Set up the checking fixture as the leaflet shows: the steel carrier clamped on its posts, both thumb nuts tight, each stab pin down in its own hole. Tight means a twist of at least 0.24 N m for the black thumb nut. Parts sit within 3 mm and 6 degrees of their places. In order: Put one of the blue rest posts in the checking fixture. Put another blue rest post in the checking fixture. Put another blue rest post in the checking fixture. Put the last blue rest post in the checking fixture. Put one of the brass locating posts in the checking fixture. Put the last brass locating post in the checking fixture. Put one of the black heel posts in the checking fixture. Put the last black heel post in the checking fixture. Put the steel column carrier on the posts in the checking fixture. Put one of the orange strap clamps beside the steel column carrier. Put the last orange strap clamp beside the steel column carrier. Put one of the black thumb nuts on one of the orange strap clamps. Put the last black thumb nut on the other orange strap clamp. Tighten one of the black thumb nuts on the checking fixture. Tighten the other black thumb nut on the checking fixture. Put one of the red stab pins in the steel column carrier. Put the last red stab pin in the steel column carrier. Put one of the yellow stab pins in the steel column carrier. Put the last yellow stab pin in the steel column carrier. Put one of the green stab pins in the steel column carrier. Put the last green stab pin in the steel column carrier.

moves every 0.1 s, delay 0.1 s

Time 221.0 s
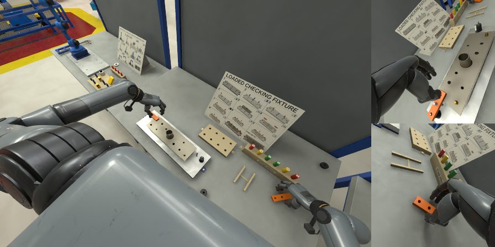C556 R613674266500600500486500599040t517518623i526575625m506575625r487540567e581599166 L458645364500600500404500473040t517481623i526425624m506425624r487460567e389572289

R500505500
R500505499
R500505499
R500500500
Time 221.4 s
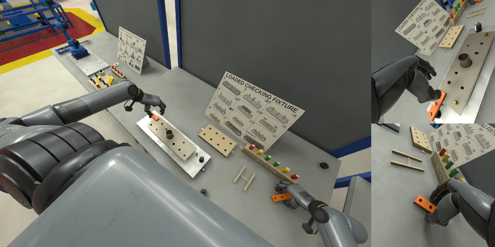C556 R613676266500600500486500599040t517518623i526575625m506575624r487540567e581599167 L458645364500600500404500473040t517481623i526425624m506425624r487460567e389572289

hold
hold
hold
R500500499
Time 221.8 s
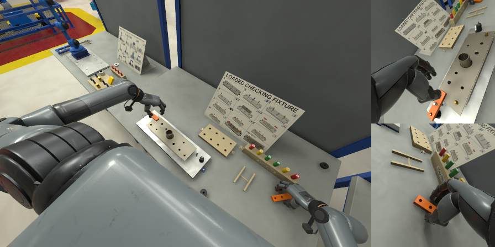C556 R613676266500600500486500599040t517518623i526575625m506575624r487540567e581599167 L458645364500600500404500473040t517481623i526425624m506425624r487460567e389572289

hold
Rt500503500i500498500m500498500
Rt500508500i499492500m500492500
Rt500512500i499488500m500488500
